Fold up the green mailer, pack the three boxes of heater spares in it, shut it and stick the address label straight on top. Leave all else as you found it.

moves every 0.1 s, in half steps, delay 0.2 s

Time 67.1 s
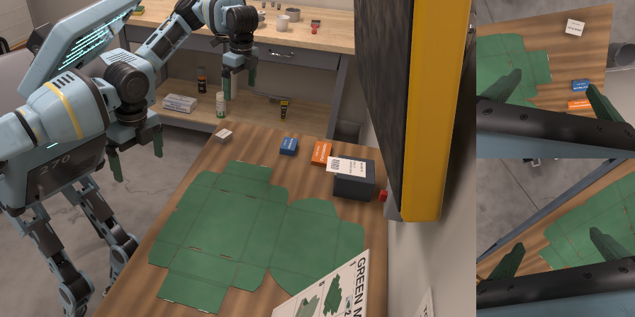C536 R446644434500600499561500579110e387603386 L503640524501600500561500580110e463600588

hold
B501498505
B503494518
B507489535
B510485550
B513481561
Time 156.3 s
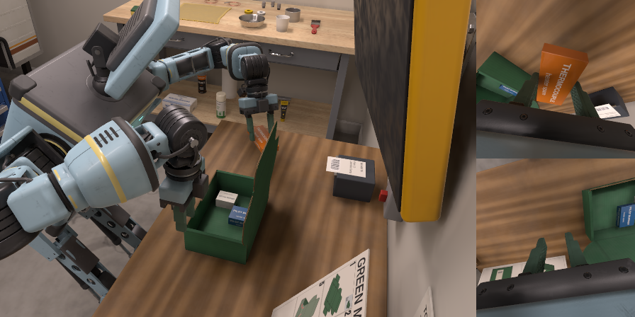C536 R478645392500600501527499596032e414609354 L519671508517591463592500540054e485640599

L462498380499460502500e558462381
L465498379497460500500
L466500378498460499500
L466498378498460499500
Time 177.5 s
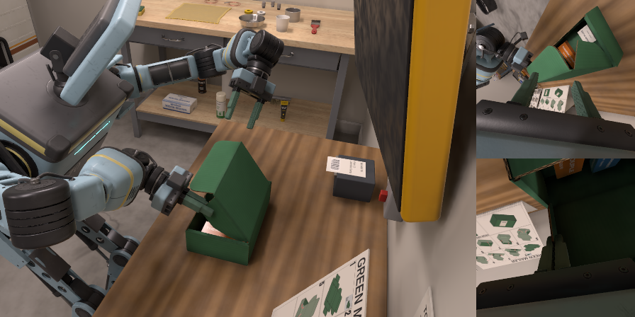C536 R490663418590534471532496595002e425614365 L503636472468572438587547510057e479634560

L477528411491534476500
L477544416496514489500
L484550438
L491546471
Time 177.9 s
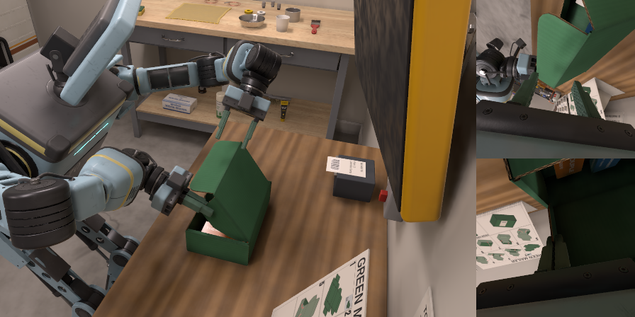C536 R490663418590534471532496595002e425614365 L498640453465574443594525475057e482634542

L498532493
L500514500
hold
hold
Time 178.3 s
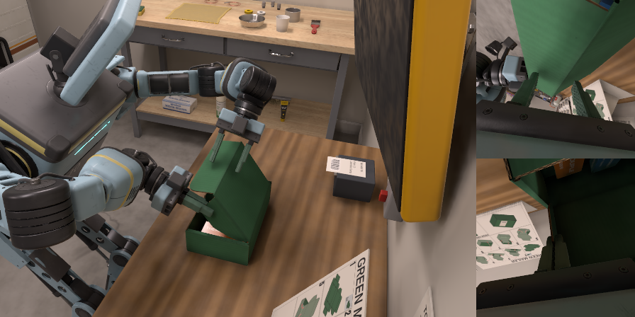C536 R490663418590534471532496595002e425614365 L495649444466575443594524475057e483639538

R501502498500500500510
hold
hold
hold
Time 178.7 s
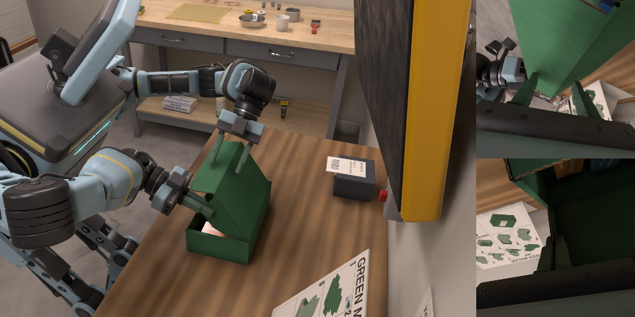C536 R490663418590534471532496595010e425614365 L495650444466575443594524475057e483639538

R500500500502500501510
R500500497
R494502495500500503500
R473512503502496514500
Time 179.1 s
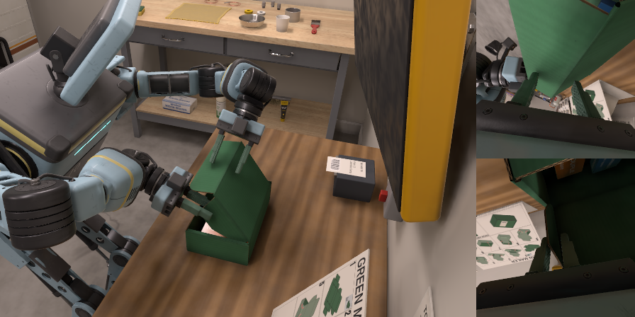C536 R490663418589534472532496595022e425614365 L496650444466575443594524475057e483639538

R456520509503494527500e484488488
R448524514503492532500e481484489
R452522504505492534494e473488480
R461514469510490537500e437506441
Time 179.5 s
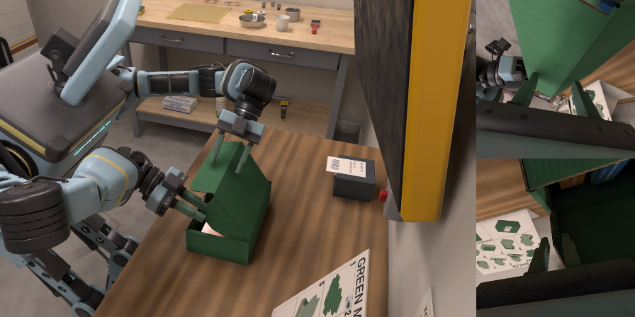C536 R485665418586544474530498595022e422613363 L496649444465575443594524475057e483639538

R479502435519490541478e405536407
R513496418529486544500
R547494423534482545500 L498502499498502499497
R568492438535482541500 L496506502
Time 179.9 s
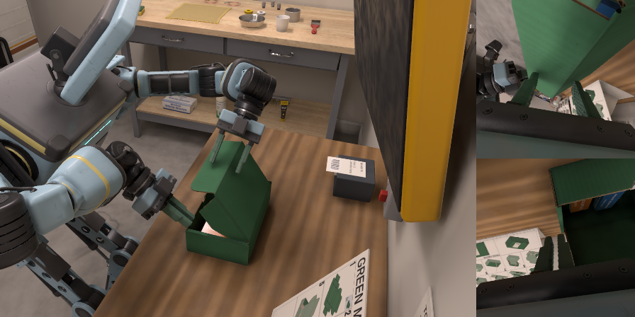C536 R477668413572567484523497597001e410615351 L496649444466574443594524475057e483639538

R577496457533486537500 L489514504500500497500e499504519
R578500468531490533500 L484518505499500492500e499502524
R580504480527492527500 L484516505497500488500
R582508483524496525500 L484516505496500485500
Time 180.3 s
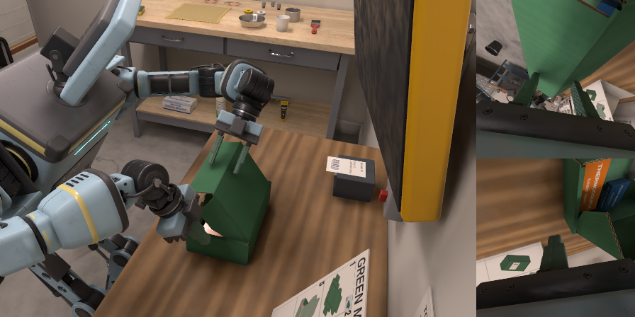C536 R490667399549586512515478596000e403622345 L494651444466574442594523474054e483640540

R578512498525496523500 L486516505496500485500
R569520521525496523500 L490514503497500488500
R565526540523498522500e582524573 L490512503497500490500
R560530560522498521500e577524584 L490514503497500488500
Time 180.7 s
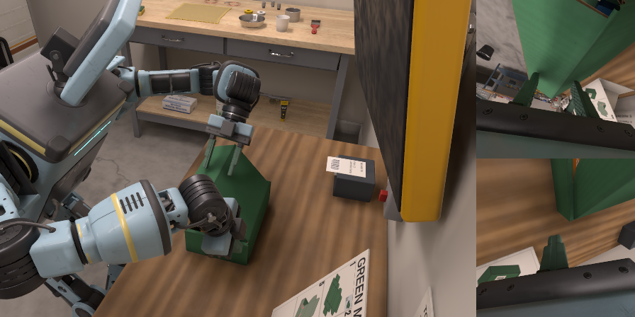C536 R507668396530590531517463591000e418627353 L491654445475576440596511474054e482641546

R552538581517498517500 L490516503496500485500
R540548597510500513500 L488518503495502484500
R531550605 L486524505493502480500
R519548601 L488522503496500482500
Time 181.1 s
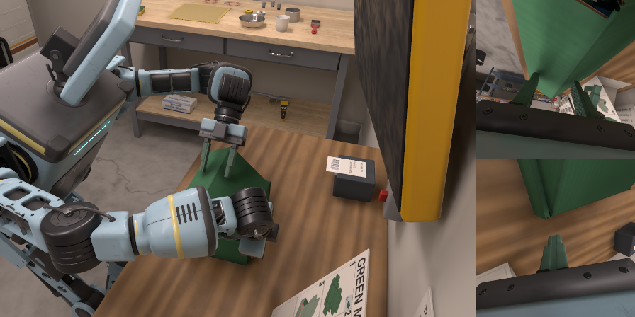C536 R520675408515587546521451585000e436633371 L489657446483577438597501474054e482642549

R508544593501500498500e521518538 L493512502
R498536573e509506522
R488526550e500502503 L500502500500500500500
R487514528e498504493
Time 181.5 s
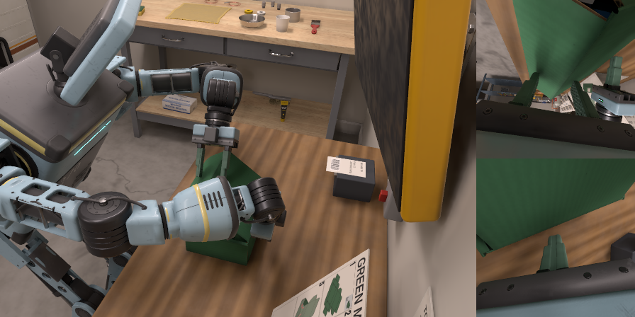C536 R524685430513587548523450584000e443639384 L487660447491576436596489474054e481644553

R491510508
hold
hold
hold
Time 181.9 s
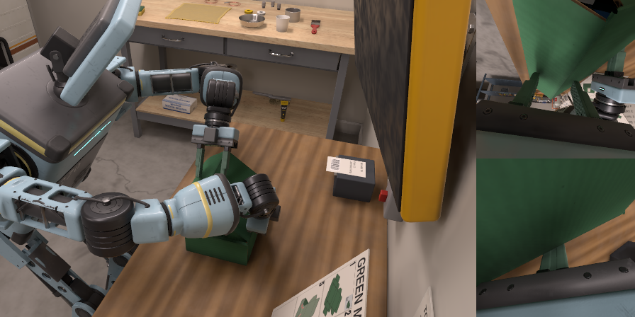C536 R522689437513587548523450584000e443640384 L487661447491576436596489474054e481644554

hold
R500500500 L507512498500500500506
L512524497498500499509
L516530495500500500500
L519526494
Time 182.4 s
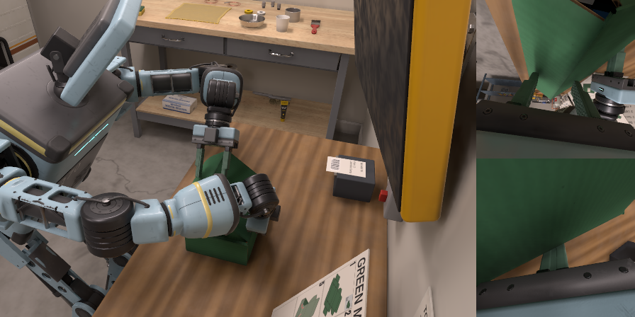C536 R522689437513587548523450584000e443640384 L487661447491576436596489474060e481645553

L522524494502500504497e500506493
L522522494
L512524497499500492500
L500530500495500479500
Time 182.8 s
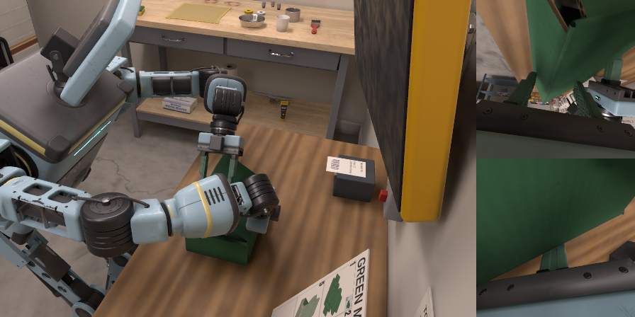C536 R522689437513587548523450584000e443639384 L491666445490576436596490474061e481647552

L493528502493500472500
L489524504493500475513
L485518506497500490500
L482516507502500504523
